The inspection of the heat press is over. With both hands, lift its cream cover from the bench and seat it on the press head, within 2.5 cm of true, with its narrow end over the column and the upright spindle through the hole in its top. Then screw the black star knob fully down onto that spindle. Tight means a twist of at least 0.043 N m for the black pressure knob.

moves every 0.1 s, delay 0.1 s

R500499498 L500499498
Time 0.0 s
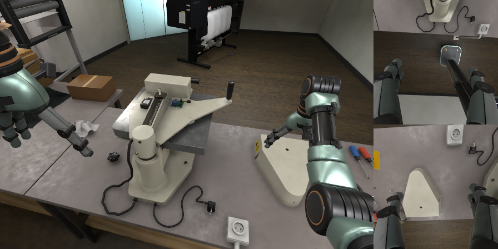C542 R591625362500600500403500522126t500425646i512574647m488574647e574593288 L434566310500600500597500478126t500575645i512426647m488426647e390495244

R506502500501503501500
R515506503503506502500
R525510504505511504500
R533512502506515506500
R537511499506517507500
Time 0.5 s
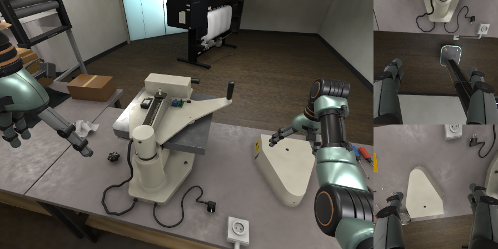C542 R600629364495600506407493536126t500425646i512574647m488574647e581593286 L434566310500600500597500478126t500575645i512426647m488426647e390495244

R537509496506517507500
R535507494505517506500
R535506491504518507500
R533504490504517507500
R534504488504517507500
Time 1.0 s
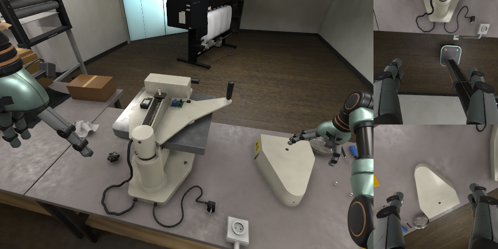C542 R618633361486598517425479562126t500425646i512574647m488574647e595594280 L434566310500600500597500478126t500575645i512426647m488426647e390495244

R534504488504518507500
R533503488504518507500
R528502489504515506500
R519502492503510504500
R510500496502506502500
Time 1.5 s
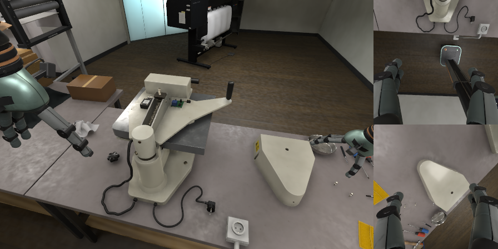C541 R633635357482594528447467578126t500425646i512574647m488574647e604594273 L434566310500600500597500478126t500575645i512426647m488426647e390495245

hold
hold
hold
hold
hold
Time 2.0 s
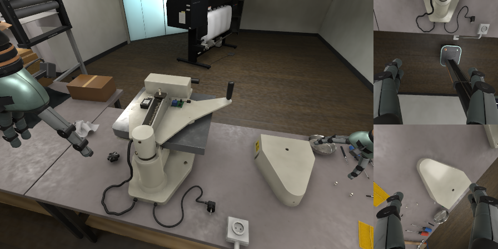C542 R634635356482594529450466579126t500425646i512574647m488574647e605594272 L434566310500600500597500478126t500575645i512426647m488426647e390495244

hold
R499499497
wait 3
L500500499
L504502498498501497500
L509504497494502494500
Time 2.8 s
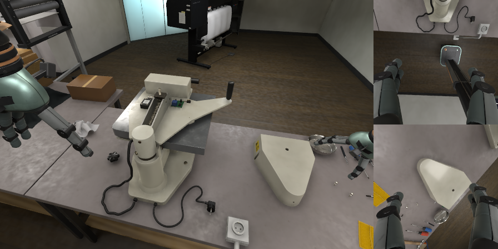C542 R634635356482594529449466579126t500425646i512574647m488574647e605595272 L434566310500600500597500477126t500575645i512426647m488426647e390495245

L514506497491503490500
L519508497488503485500
L525509496485503481500
L528507497483503477500
L530504500482502474500
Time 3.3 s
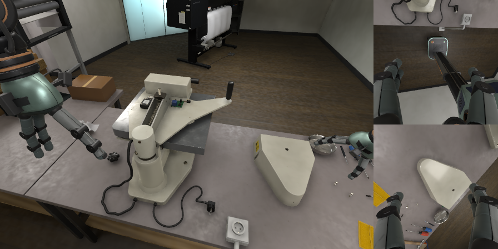C542 R634635356482594529449466579126t500425646i512574647m488574647e605595272 L445570308524595478592471476126t500575645i512426647m488426647e388498257

L530502503482501470500
L528500508483498469500
L524497514484495468500
R499498498 L519496520486492469500
L514497525488489470500
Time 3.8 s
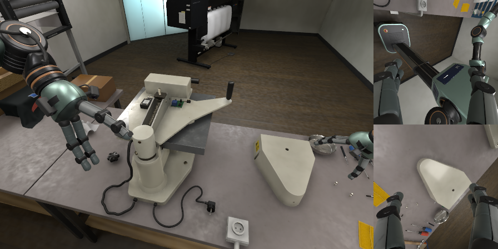C542 R634635356482594529449466579126t500425646i512574647m488574647e605595271 L461570313569557455562422495126t500575645i512426647m488426647e383511275

L508499527490487473500
L502501528492486476500
L497503527494486480500
L495504524495487485500
L495503518496490489500
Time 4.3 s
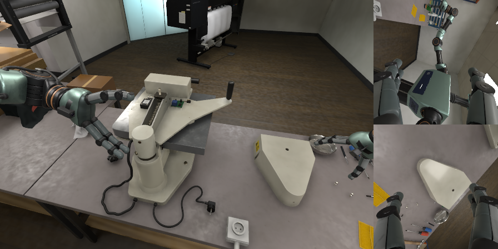C542 R634635356482594529449466579126t500425646i512574647m488574647e605595271 L464569328594514469521404518126t500575645i512426647m488426647e379524282

L495503513498493493500
L497501505499496496500
hold
L500499498
L500499498
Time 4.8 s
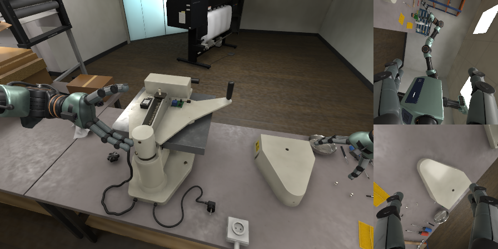C542 R634635356482594529449466579126t500425646i512574647m488574647e605595271 L462570333597504477509403523126t500575645i512426647m488426647e378527284

hold
hold
hold
L500498496
hold
hold
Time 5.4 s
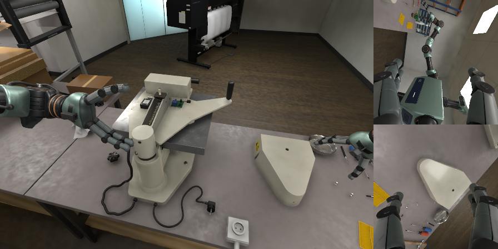C542 R634635356482594529449466579126t500425646i512574647m488574647e605595271 L462570333597504477510403523126t500575645i512426647m488426647e377527283

hold
hold
L495499497499498496500t500495500i500505500m500505500
L490500496498497491500
L484500495497496486500t500495500i500505500m500505500
L482501495496495484500t500499500i500501500m500501500
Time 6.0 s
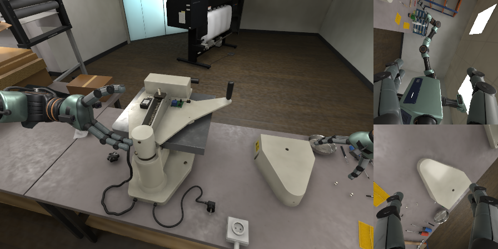C542 R634635356482594529449466579126t500425646i512574647m488574647e605595271 L460570333598495480501403525122t500571646i512431647m488431647e372536280

L481502495495493483500t500492503i500506502m500506502
L483504495494493483500t500498500i500501500m500501500
L485504495494493483500t500494501i500506501m500506501
L487505495494493483500t500487502i500511502m500511502
L489505496494492483500t500499500i500501500m500501500e496545477
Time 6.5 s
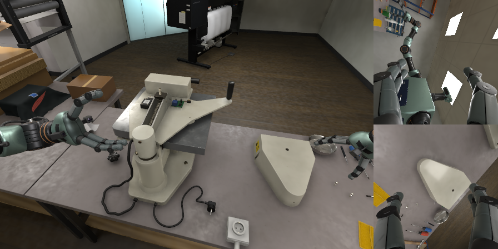C542 R634635356482594529449466579126t500425646i512574647m488574647e606595271 L451572332593464494468411532112t500565647i512436648m488436648e366559270

L491506497493492484500t500505498i500496498m500496498e499552474
L493506498492493485500i500493498m500493498e504554473
L495506498492493485500
L497506500491493485500
L499506503490494485500t500501500
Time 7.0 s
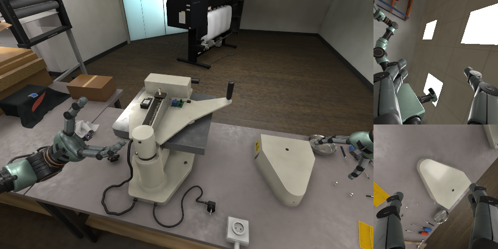C542 R634635356482594529449466579126t500425646i512574647m488574647e605595271 L447575333578439513439430537116t500567646i512434647m488434647e368586257

L501505505489495486500
L503505507488495486500
L505504509487496487500
L506503510487498487500
L507502512486499487500
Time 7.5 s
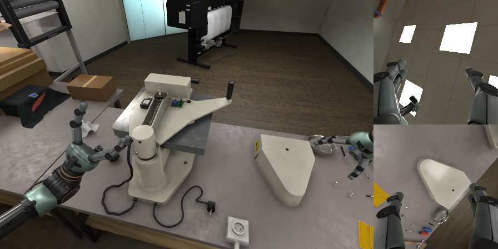C542 R634635356482594529449466579126t500425646i512574647m488574647e605595271 L448578338558426534421458544117t500568646i512434647m488434647e380608247

L508502514486500487500
L509501515486501488500
L509499516486502488500
L509499517485504488500
L510498518485505488500
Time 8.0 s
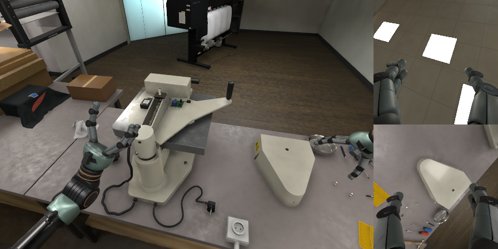C542 R634635356482594529449466579126t500425646i512574647m488574647e605595271 L452579347541425552415490552117t500568646i512434647m488434647e396623243

L511498518486505489500
L511497518486505489500
L511497518486506488500
L511497518486507488500
L512497518486507488500
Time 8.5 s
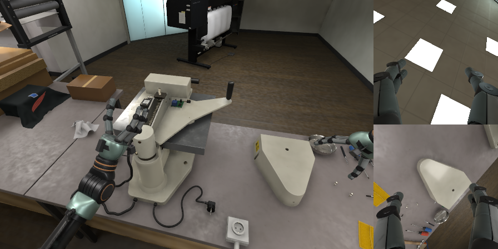C542 R634635356482594529449466579126t500425646i512574647m488574647e605595271 L457578358531433567422523559117t500568646i512434647m488434647e411631246

L511497517486507489500
L512497517487508489500
L512497516487508489500
L512497517486508488500
L512497516487508488500
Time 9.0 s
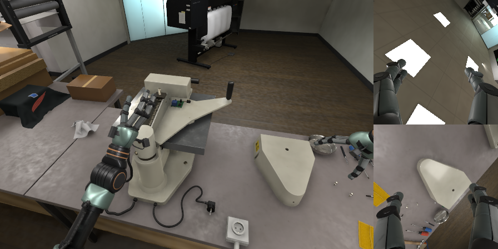C542 R634635356482594529449466579126t500425646i512574647m488574647e605595271 L464577368528445578439553559117t500568646i512434647m488434647e424635251

L512498515487508488500
L512498515487508488500
L513497514487508488500
L513497513487508489500
L513497513486508489500
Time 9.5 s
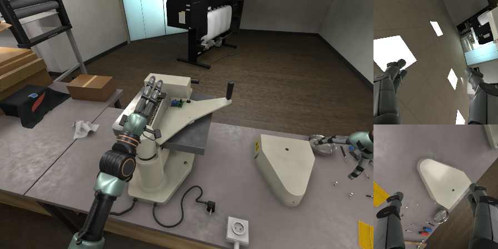C542 R634635356482594529449466579126t500425646i512574647m488574647e605595271 L471577376529458586461577551117t500568646i512434647m488434647e434636258

L513497513486507488500
L513497512487507488500
L514498511487507488500
L515498510486508488500
L515497510486507488500
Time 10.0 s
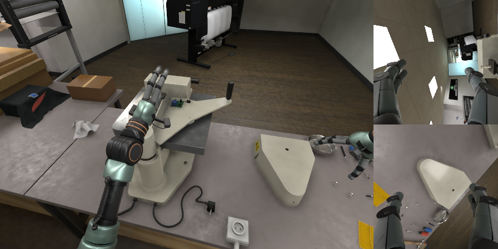C542 R634635356482594529449466579126t500425646i512574647m488574647e605595271 L479576384534473590486593533117t500568646i512434647m488434647e444634266

L515497510486507488500
L514497509487506489500
L508498505492504493500
hold
hold
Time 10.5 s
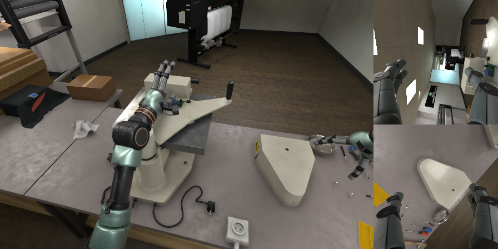C542 R634635356482594529449466579126t500425646i512574647m488574647e605595271 L486576388539485591505599514117t500568646i512434647m488434647e449632272

hold
hold
hold
L499499500
L498499500
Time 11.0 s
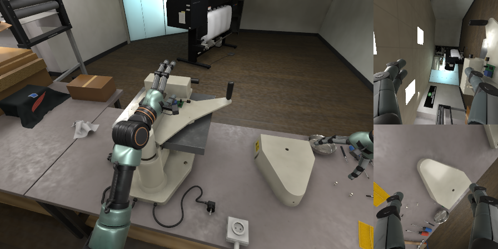C542 R634635356482594529449466579126t500425646i512574647m488574647e605595271 L486576388539485591505599515117t500568646i512434647m488434647e449632272

hold
hold
hold
L506498502494502495500
L513497506488505490500
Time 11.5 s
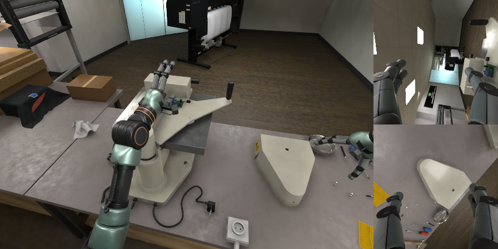C542 R634635356482594529449466579126t500425646i512574647m488574647e605595271 L487576389540487591507599511117t500568646i512434647m488434647e450632273

L517496508486506488500
L517498508485505488500
L517497507485505488500
L516496506485505489500
L516495504485505489500
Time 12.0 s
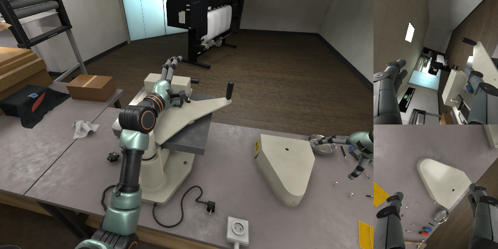C542 R634635356482594529449466579126t500425646i512574647m488574647e605595271 L496575393547501588528594483117t500568646i512434647m488434647e457626282

L516495504485504489500
L518495504485504489500
L518495504484504489500
L518494503484503490500
L518493503484503490500
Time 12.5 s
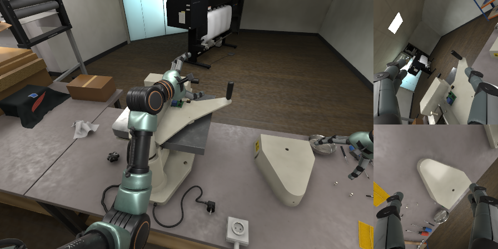C542 R634635356482594529449466579126t500425646i512574647m488574647e605595271 L506573396555516582544578456117t500568646i512434647m488434647e463619291

L518493502484502490500
L518493502484502490500
L519492501483502491500
L519492501483502491500
L520491500483501491500
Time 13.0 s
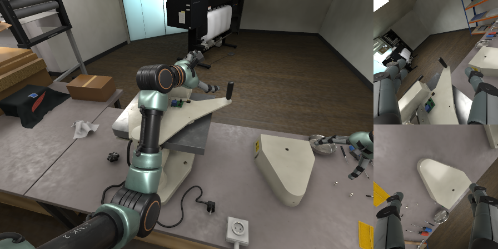C542 R634635356482594529449466579126t500425646i512574647m488574647e605595271 L517570397562529573553553434117t500568646i512434647m488434647e469609299

L520491499483500492500
L520490499483500492500
L520490498482500492500
L521490498482499492500
L521490497482499493500
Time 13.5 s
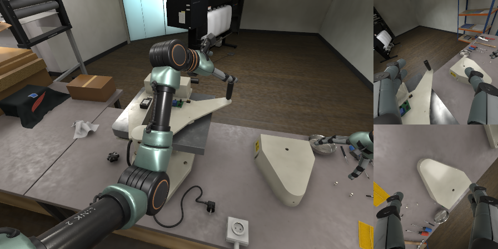C542 R634635356482594529449466579126t500425646i512574647m488574647e605595271 L529566397567542562559521422117t500568646i512434647m488434647e475598306

L522490496482498493500
L522489496482498494500
L523490495482498495500
L523490494482497495500
L523490493482496495500
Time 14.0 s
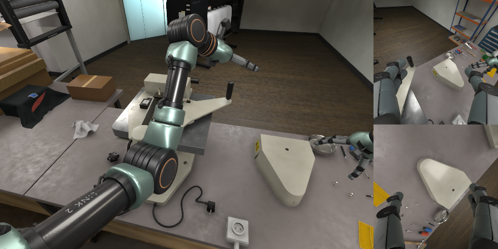C542 R634635356482594529449466579126t500425646i512574647m488574647e605595271 L542562395569553548563488423117t500568646i512434647m488434647e480583311

L524490492482496495500
L524491491482495496500
L524492490483495496500
L525493489482494496500
L524495489483494497500
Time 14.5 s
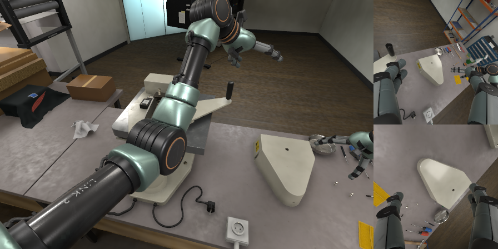C542 R634635356482594529449466579126t500425646i512574647m488574647e605595271 L556558390570562535567459438117t500568646i512434647m488434647e484569312

L518496490487495498500
L511497492491496499500
L504499496
hold
L497499498
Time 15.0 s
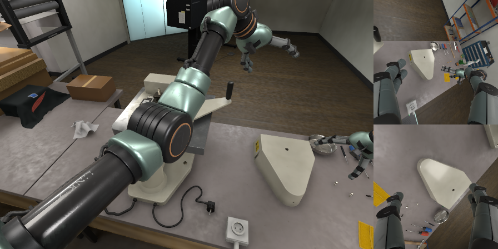C542 R634635356482594529449466579126t500425646i512574647m488574647e604595271 L562557388569566530570450449117t500568646i512434647m488434647e486561312

hold
L498499498
hold
R499501498 L498502498
R499506498e500505503 L498507498e499504501
R498513499e500512503 L498513498e499510501
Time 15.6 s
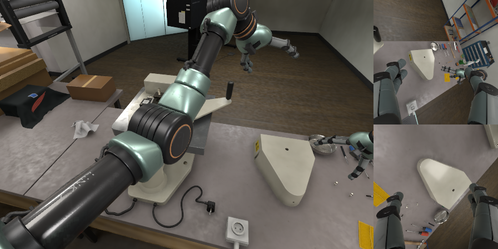C542 R634636356482594529449466579126t500425646i512574647m488574647e605595271 L562558388569566530570450448117t500568646i512434647m488434647e486562312

R498518499e499517503 L498518499e499515501
R498521500e499518503 L498522499e499519501
R499524499e499519502 L498525499e499522501
R498522498e499519502 L498522498e499521501
R498520498e500518502 L498520498e499519501
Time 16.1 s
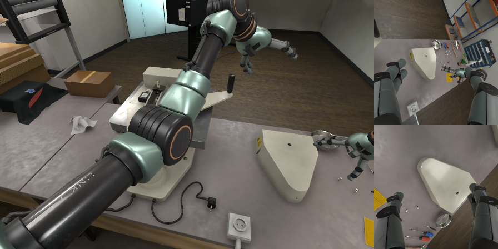C542 R634637355482594529449466579126t500425646i512574647m488574647e604596270 L562559388569566530570450449117t500568646i512434647m488434647e486563312

R499517499e500516503 L498517497e499516501
R499518499e500517503 L498519498e499517501
R498519499e500518503 L498520499e499518501
R498519498e500518502 L498520499e499518501
R498518498e500517502 L498519498e499517501
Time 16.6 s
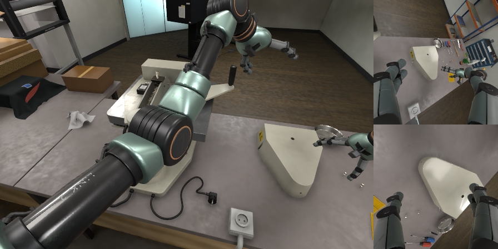C542 R634637356482594529449466579126t500425646i512574647m488574647e604596271 L562559388569566530570450449117t500568646i512434647m488434647e486563312

R499516499e500516503 L498517498e499515501
R499518499e500517503 L498519498e499517501
R498519499e500518503 L498519498e499518501
R498519499e499518502 L498520499e499518501
R498519499e500518502 L498519499e499517501
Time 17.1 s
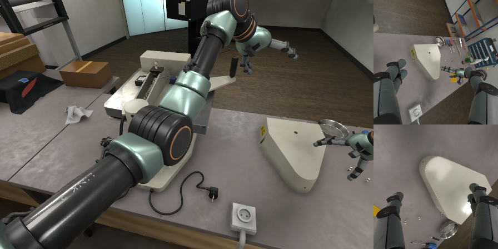C542 R634637356482594529449466579126t500425646i512574647m488574647e604596271 L562559388569566530570450449117t500568646i512434647m488434647e486563312

R499519498e500518502 L498519498e499518501
R498518498e500517502 L498518498e499517501
R498517498e500517503 L498519498e499517501
R498517499e500517503 L498518498e499516501
R499516499e500517503 L498517499e499515501
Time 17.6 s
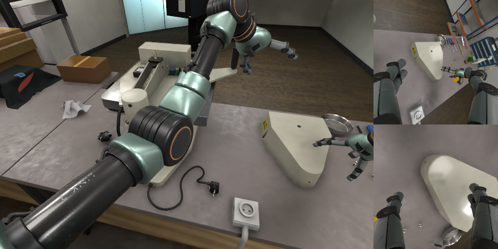C542 R634637356482594529449466579126t500425646i512574647m488574647e604596271 L562559388569566530570450449117t500568646i512434647m488434647e486563312

R499512499e500515503 L498512499e498511502
R499507499e500510503 L498507498e498506502
hold
L498499498
hold
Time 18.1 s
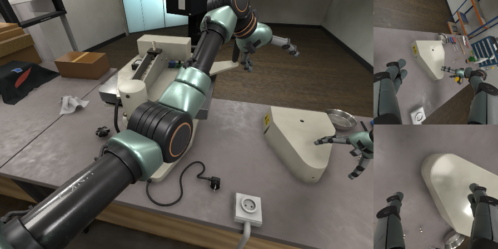C542 R634635356482594529449466579126t500425646i512574647m488574647e605595271 L562557388569566530570450448117t500568646i512434647m488434647e486561312

hold
hold
R498513500
R497526500
R497529499
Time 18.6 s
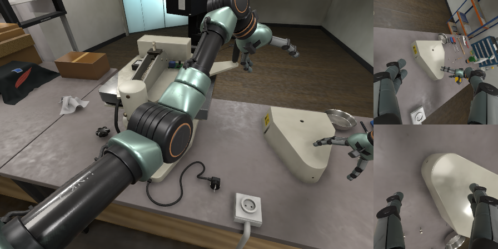C542 R634641356482594529450466579126t500425646i512574647m488574647e604596271 L562557388569566530570450449117t500568646i512434647m488434647e486561312

R498522499
R499518499
R497514498
R492513497499501500500
R484510496498502500500i500496502m500495502
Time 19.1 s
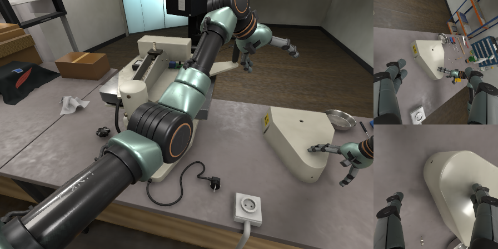C541 R633648357481593532450463579126t500425646i512579644m488580644e604599270 L562557388569566530570450448117t500568646i512434647m488434647e487561313

R474508494497503499500i500493503m500492504
R467507491496504499500i500491504m500490505
R464507490496505499500i500489504m500488505 L498499499
R463507490496505499500i500488505m500486505
R463507489496505499500i500487505m500485505
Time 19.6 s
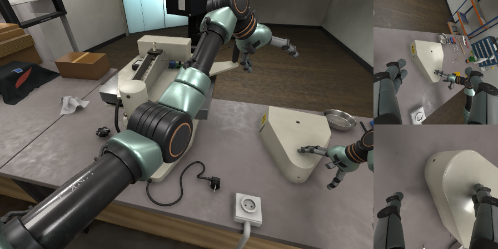C541 R619648354484593534458462582126t500425645i512579644m488580644e598611262 L562557388569566530570450448117t500568646i512434647m488434647e486561313

R464508489496504499500i500487505m500485505
R465508490495504499500i500487505m500486506
R464508490495504499500i500486505m500485506
R463508490495504499500i500486505
R463509489495504499500i500486505m500485506
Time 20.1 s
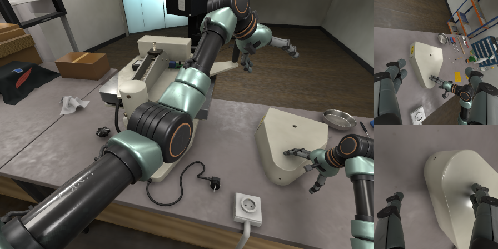C541 R601648350487592536467461586126t500425646i512576645m488577645e589621257 L562557388569566530570450448117t500568646i512434647m488434647e486561313

R464509489495504499500i500486505m500484506
R463509489494504500500i500486505
R464509490494504500500i500486505
R465509490494504499500i500486505m500484506
R472510491494503499500
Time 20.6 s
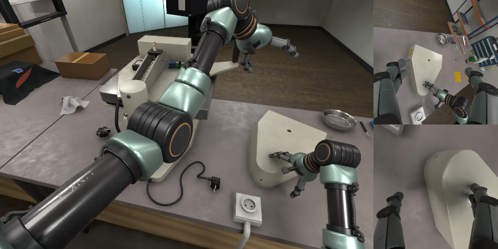C541 R585647347491592538476461589126t500425646i512575646m488575646e574627254 L562557388569566530570450448117t500568646i512434647m488434647e487561313

R480508493m500484505
R489501495
R494492496m500484505
R498481497495499499500
R499473498i500493502
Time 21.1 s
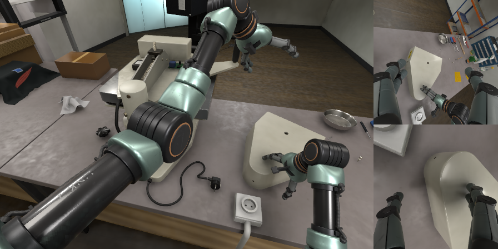C542 R580644344491593535477464591122t500425646i512564650m488564650e569627256 L562558388569566530570450449117t500568646i512434647m488434647e486561312

R499477499i500504499m500501500
Ri500510497m500511497
Ri500511496m500513496
Rm500510496
R499499499
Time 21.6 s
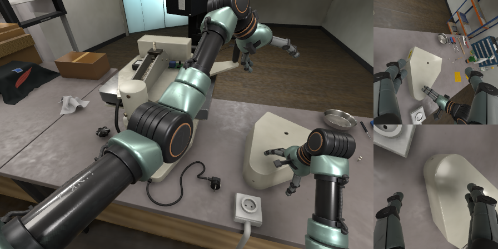C542 R580638345492594533477466591126t500425646i512572647m488572648e569625259 L562557388569566530570450448117t500568646i512434647m488434647e487561312

hold
hold
hold
R504496501501502504500 L496499500500501499500t500507500i500492500m500492500
R509493504503504508500 L493499502501502499500
R514489506505506511500 L490498505501503498500
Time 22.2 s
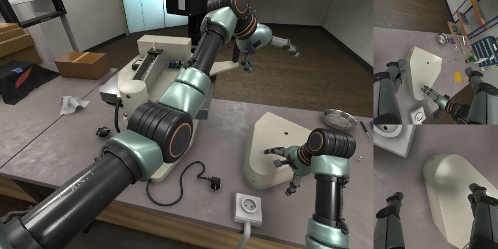C542 R581637345489593534480464591126t500425645i512574647m488574647e574625259 L562557388570565530569450448125t500572646i512429647m488429647e486561313

R517487506505508514500 L488498506500504498500i500499500m500499500
R518485505504508516500 L487497505500505497500
R517485503504508516500 L488496504501505497500
R516485502504509515500 L489496504501505497500
R516485502504509516500 L489496503501504497500
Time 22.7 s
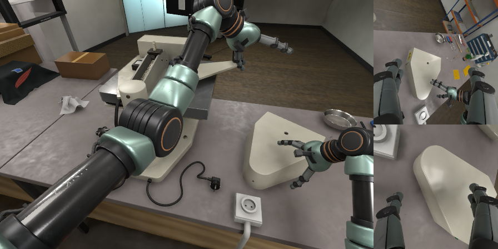C542 R588631348473586543500455589126t500425645i512574647m488574647e589621255 L557557391574562525563448443126t500575646i512426647m488426647e481561315

R515485502504508516500 L491496502501504497500
R516484501504508516500 L492496502502504497500
R515484501504508516500 L495496501503505497500
R515484501504509515500 L497497499503505497500
R515484501504509515500 L500497498503504498500
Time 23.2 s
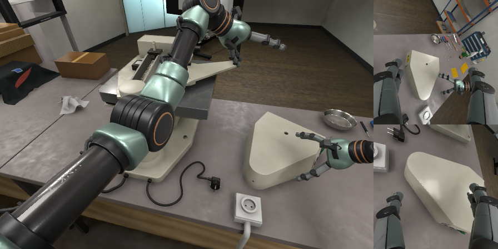C542 R597623350456571555530454584126t500425645i512574647m488574647e606614247 L554555393580557520555447435126t500575646i512426647m488426647e477560318

R515484500504508516500 L503498497503503499500
R515483500504508516500 L508498494504503500500
R515483500504509515500 L512498493505503500500
R516483501505509515500 L513499492504502500500
R516483501505509515500 L513500492504501501500
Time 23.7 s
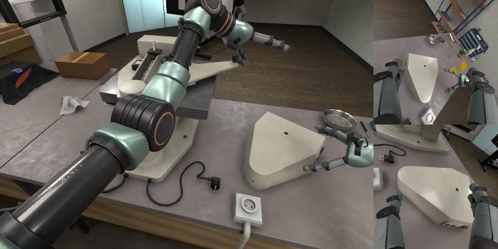C542 R606614351448553567555461574126t500425645i512574647m488574647e614610239 L558554391581555520550451429126t500575646i512426647m488426647e479560316

R516483500504509516500 L512500491504501501500
R516483499504508516500 L513499491504501501500
R516483499504508515500 L513499492503500501500
R515483499504508515500 L512499492503500501500
R516483499504508516500 L512499491503500501500
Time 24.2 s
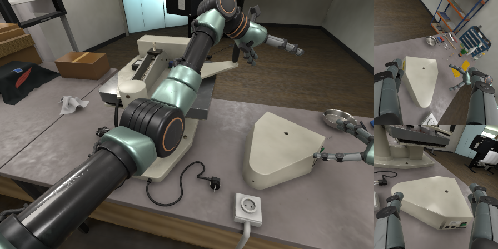C542 R615605352447533578575474561126t500425645i512574647m488574647e619606233 L565554388580555522551456426126t500575646i512426647m488426647e484560314

R515485499504508516500 L511499491503499501500
R511488499503506512500 L509499493503499501500
R507492498502504508500 L506499495
R502495499 L501498497
hold
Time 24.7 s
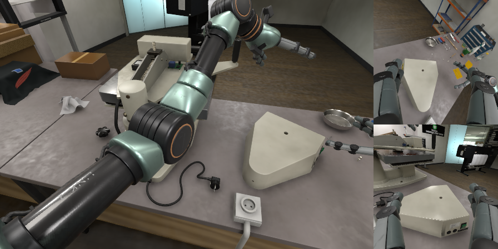C542 R621599352450518585585489552126t500425645i512574647m488574647e621604229 L571554385579556525552461424126t500575646i512426647m488426647e487561312

R498498499500500500500
hold
L499499498
R499502499e499504503 L499502498e500500500
R499506499e499509503 L499507498e500505500
